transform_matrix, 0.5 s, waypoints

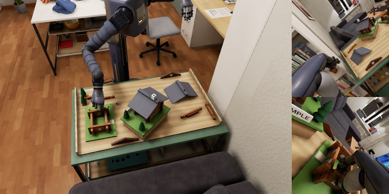R 139 -665 94, -7 -23 -97, 61 -78 14, 7, tips 15 36 124, 24 58 126, 7 58 125, -10 43 56, -22 42 51. L 389 190 379, 13 -22 -97, -48 84 -26, 96, tips 15 12 123, 21 -106 124, 4 -106 125, -13 -107 122, -28 -104 102. Base. Camera 761 -1305 1144, -28 61 -74, 91 42 -1
right matrix: 0.789 0.610 -0.074 0.139 0.583 -0.781 -0.226 -0.665 -0.196 0.135 -0.971 0.094; gripper: 0.007; thumb: 0.015 0.036 0.124; index: 0.024 0.058 0.126; middle: 0.007 0.058 0.125; ring: -0.010 0.043 0.056; little: -0.022 0.042 0.051
left matrix: -0.870 -0.476 0.130 0.389 -0.493 0.841 -0.224 0.190 -0.002 -0.259 -0.966 0.379; gripper: 0.096; thumb: 0.015 0.012 0.123; index: 0.021 -0.106 0.124; middle: 0.004 -0.106 0.125; ring: -0.013 -0.107 0.122; little: -0.028 -0.104 0.102
base: 0.000 0.000 0.000

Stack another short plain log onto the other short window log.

right matrix: 0.789 0.610 -0.074 0.139 0.583 -0.781 -0.226 -0.665 -0.196 0.135 -0.971 0.095; gripper: 0.011; thumb: 0.015 0.033 0.124; index: 0.024 0.060 0.126; middle: 0.007 0.060 0.125; ring: -0.010 0.043 0.055; little: -0.021 0.041 0.052
